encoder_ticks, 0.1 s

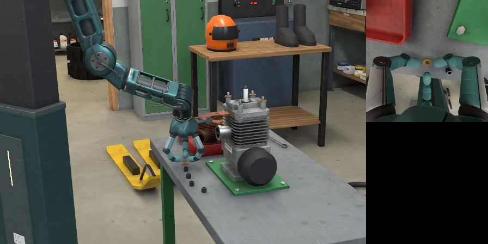R joints 51 8 61 43 -69 82, 339 -205 12, 0 0 -100, -85 -52 0, 31, tips 0 -24 136, 21 12 136, -21 12 136. Torso joints 828. Base. Camera -1030 -1163 664, 78 55 -30, 57 -82 -3
2623,2138,2743,2538,1263,2979,31,0,-24,136,21,12,136,-21,12,136,828,0,0,2048

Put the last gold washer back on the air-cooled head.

2624,2150,2703,2545,1281,2955,31,0,-24,136,20,12,136,-21,12,136,828,0,0,2048
